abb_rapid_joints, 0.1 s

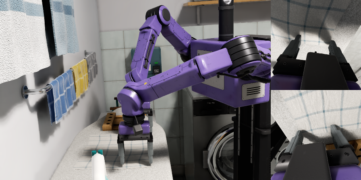R joints 137 -12 32 97 -7 -50 -8, 460 -3 163, 0 0 -100, 92 -39 0, 80. L joints 114 39 50 88 -47 -80 -51, 561 237 162, 0 0 -100, -92 39 0, 80. Torso joints 733. Base. Camera 852 1121 612, -32 -92 -23, -94 34 -7
T_ROB_R: MoveAbsJ [137.3,-11.6,31.6,96.6,-7.1,-49.8,-7.7], vmax, fine, tool0;
T_ROB_R: g_MoveTo 80.2;
T_ROB_L: MoveAbsJ [113.9,38.9,50.2,88.1,-46.8,-79.9,-51.4], vmax, fine, tool0;
T_ROB_L: g_MoveTo 80.4;
Set_torso [733.2];
Set_base [0.0,0.0,0.0];

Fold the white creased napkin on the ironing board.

T_ROB_R: MoveAbsJ [136.3,-11.4,31.0,95.3,-7.2,-50.2,-8.2], vmax, fine, tool0;
T_ROB_L: MoveAbsJ [112.9,37.6,50.4,86.2,-46.5,-79.6,-52.0], vmax, fine, tool0;
